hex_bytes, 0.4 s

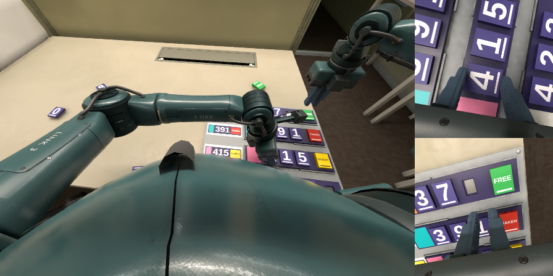R 338 338 355, 0 100 1, 99 0 -12, 14. L 199 415 207, 46 89 -7, -12 -1 -99, 48. Base. Head -8 58. Camera 451, 0 84 54, 100 0 0

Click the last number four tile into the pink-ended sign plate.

800800800800800800DF587581474A817863818A85800800800800800
